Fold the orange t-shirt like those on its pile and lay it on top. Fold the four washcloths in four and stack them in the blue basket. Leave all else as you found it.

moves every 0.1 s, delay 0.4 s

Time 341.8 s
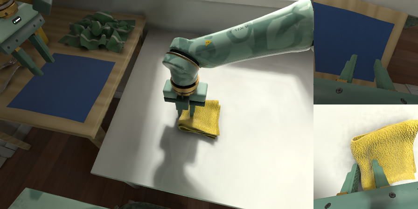C558 R525610312517598495594482472027e573520290 L432568320500600500480500402037e373524278 E512557

R504502499500500501493
R504502499500500500493
R504502499500500500494
R505502498500500500495
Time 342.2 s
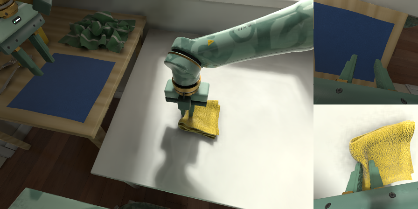C558 R526610311517598495594482472015e574520290 L432568320500600500480500402037e373524278 E512557

R505502498500500500495
hold
hold
hold
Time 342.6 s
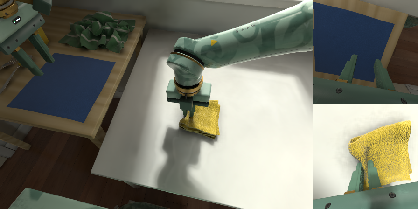C558 R527609311517598495594483472010e575519290 L432568320500600500480500402037e374524278 E512557

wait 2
R504492498
R506482497
R508474498
R508469498e508478491
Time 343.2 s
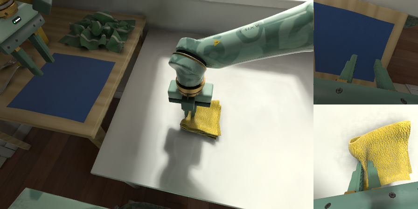C558 R527609311517599496595483472010e576519289 L432568320500600500480500402037e373524278 E512557

R509466499e508475489
R510463501
R513460504501500499500
R515458508502499499500
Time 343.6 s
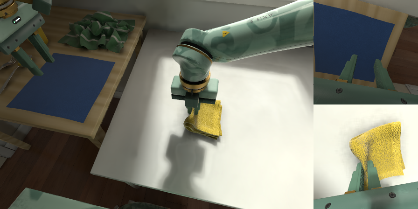C558 R530601310517599496595483472009e579512286 L432567319500600500480500402037e373524278 E512557

R517456512503499499500
R518457515503499499500
R520461518503498499500
R523466519503498499500
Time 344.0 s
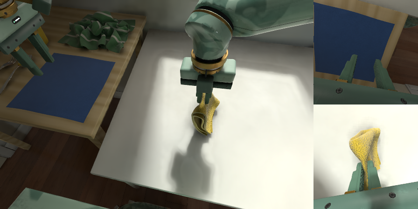C558 R534587311517599496595483472009e583504282 L432567319500600500480500402037e373524278 E512557

R525471520503499498500
R526475521503500497500
R528477524503499497500
R529478525503499497500
